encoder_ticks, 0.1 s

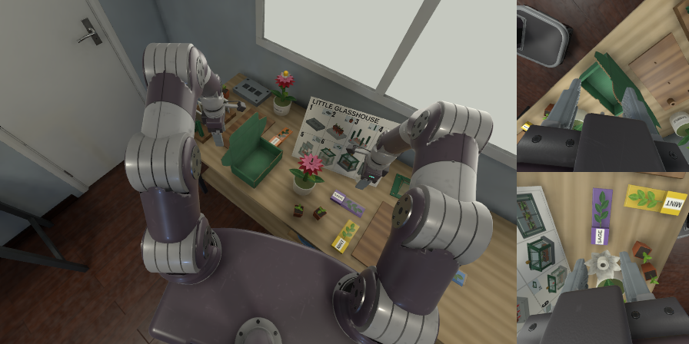R joints 6 47 23 83 -1 27 91, 495 -234 1042, 1 -1 -100, -99 10 -1, 46. L joints 15 36 25 80 0 39 89, 490 307 1117, -1 -1 -100, 97 26 -1, 60. Torso joints 935. Base. Camera 8 19 1794, 48 14 -87, 28 -96 0
2115,2580,2308,2987,2040,2358,3079,46,2224,2459,2337,2959,2051,2490,3064,60,935,0,0,2048

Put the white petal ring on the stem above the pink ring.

2033,2544,2299,3003,2050,2390,3147,44,2224,2459,2337,2959,2052,2490,3064,60,935,0,0,2048
